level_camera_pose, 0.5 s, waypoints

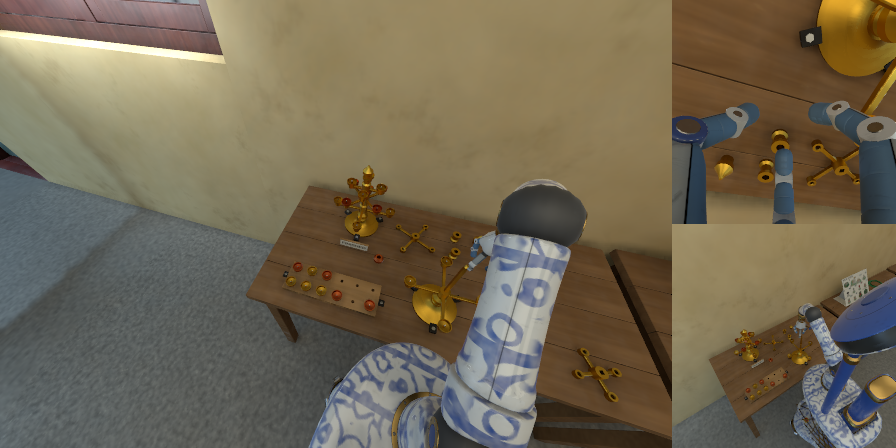R 470 693 397, -6 100 1, -87 -5 50, 50, tips 0 -33 147, 29 17 147, -29 16 146. Base. Camera 828, 0 78 63, 100 0 0
R618673349494600501413495550050t500500500i500500500m500500500 B500500500

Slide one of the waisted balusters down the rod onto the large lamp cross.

R621686374489599505411488545050t500501500
